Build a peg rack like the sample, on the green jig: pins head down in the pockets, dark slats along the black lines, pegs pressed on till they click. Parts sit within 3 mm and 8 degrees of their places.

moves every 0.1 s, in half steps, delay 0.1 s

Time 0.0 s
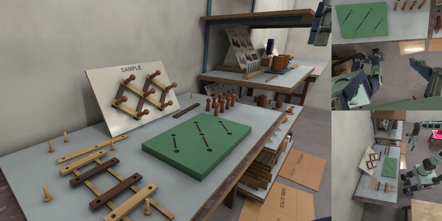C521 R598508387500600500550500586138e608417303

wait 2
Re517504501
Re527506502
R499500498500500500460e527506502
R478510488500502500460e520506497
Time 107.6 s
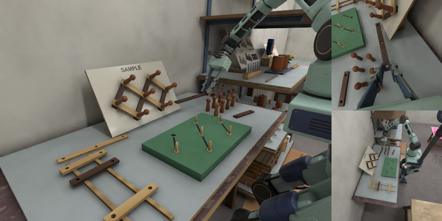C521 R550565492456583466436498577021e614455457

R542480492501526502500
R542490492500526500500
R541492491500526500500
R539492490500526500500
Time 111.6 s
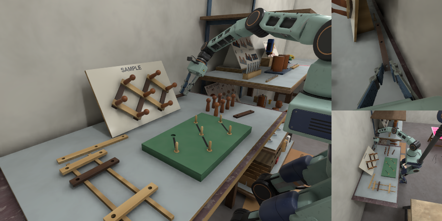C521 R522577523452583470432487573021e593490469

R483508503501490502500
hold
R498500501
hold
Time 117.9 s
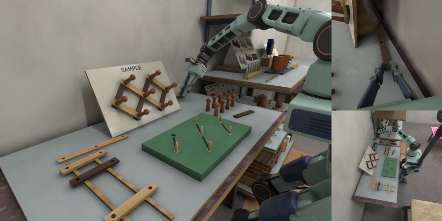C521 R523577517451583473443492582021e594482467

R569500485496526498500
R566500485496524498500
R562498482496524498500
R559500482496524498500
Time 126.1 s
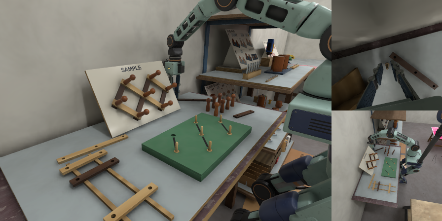C521 R507578504500600500566500575028e551470438

R500504500
hold
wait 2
R500500500500500500472
hold
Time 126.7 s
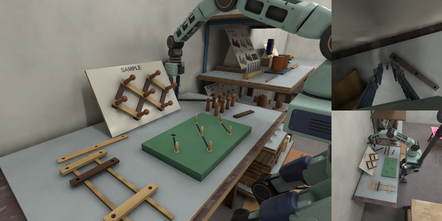C521 R507578504500600500566500575028e551470438

hold
hold
hold
hold
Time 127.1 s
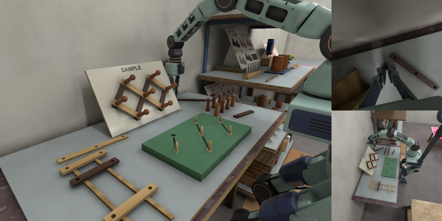C521 R507578504500600500566500575007e551470438

R500482500
R500452500
R500420500e505464482
R500400500
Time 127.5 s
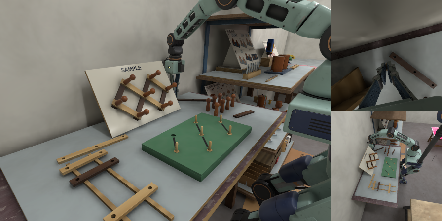C521 R507574504500600500566500575006e552468437

R499388498
R500386496
R497398476
R495414444
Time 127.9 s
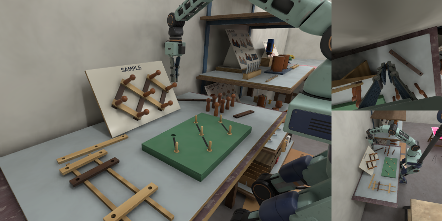C521 R508551503500600501567500575006e555458433

R496440415
R495462397
R492480389
R494488388
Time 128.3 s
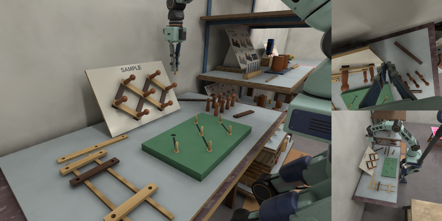C521 R506537487499600501567500575006e559443420

R494492386
R493492384
R493492387
R493492387
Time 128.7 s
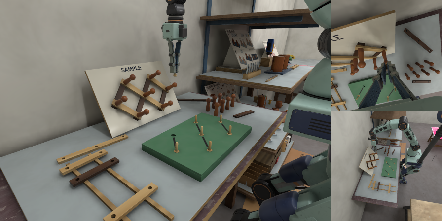C521 R505535462500600501566500575006e564433405

R493494387
R494494386
R494492386
R494492388
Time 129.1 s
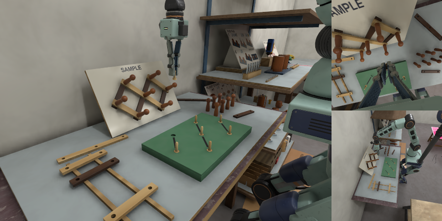C521 R503533437500600501566500575006e570426394

R493496387
R494500386
R496514392
R494538400e491502468
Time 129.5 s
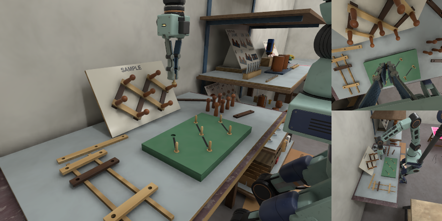C521 R502533413500600501566499575006e575423385

R495568425e471512473
R497594462
R500608488
R500610500
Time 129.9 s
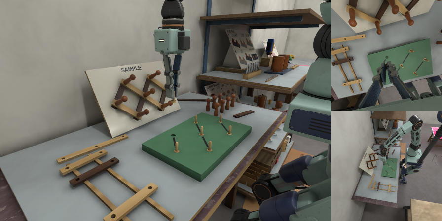C521 R501546397501600501566499575006e569425380

R501598502
R501576502
R501552502
R501528502
